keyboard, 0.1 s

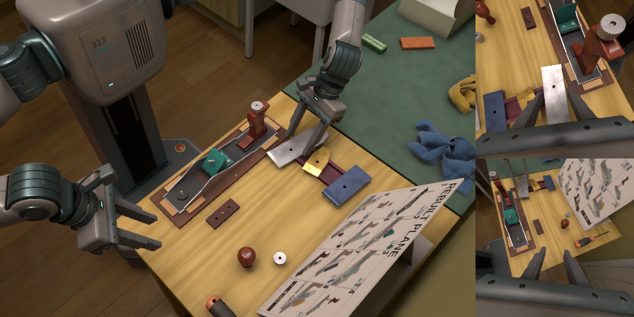R -190 765 338, 49 86 13, 25 0 -97, 46. L 141 924 668, -31 93 -21, -54 1 84, 64. Base. Camera 959, -2 83 55, 100 3 0

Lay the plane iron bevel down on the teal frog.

L> a1 f3 s1
